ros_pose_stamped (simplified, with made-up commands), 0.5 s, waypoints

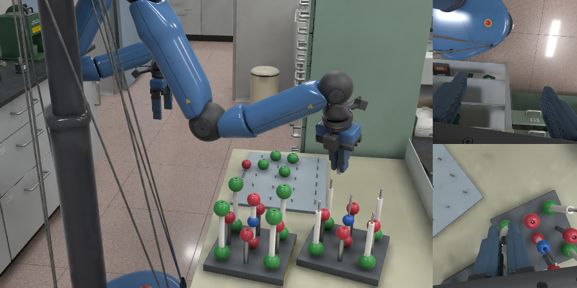R 506 -443 204, 24 16 -96, 55 -83 0, 12. L 196 216 148, 0 0 -100, 54 84 0, 94. Base. Camera -114 -1432 761, 27 87 -41, 96 -29 0
right_pose: {position: {x: 0.5060, y: -0.4428, z: 0.2042}, orientation: {x: -0.947, y: -0.286, z: -0.139, w: 0.043}}
right_gripper: {position: 0.0116}
left_pose: {position: {x: 0.1958, y: 0.2156, z: 0.1476}, orientation: {x: 0.279, y: 0.960, z: -0.001, w: 0.001}}
left_gripper: {position: 0.0940}
base: {forward: 0.0000, left: 0.0000, turn_left: 0.000}

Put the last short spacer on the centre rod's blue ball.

right_pose: {position: {x: 0.4907, y: -0.5300, z: 0.2036}, orientation: {x: -0.947, y: -0.286, z: -0.138, w: 0.041}}
right_gripper: {position: 0.0092}
left_pose: {position: {x: 0.1958, y: 0.2157, z: 0.1476}, orientation: {x: 0.279, y: 0.960, z: -0.001, w: 0.001}}
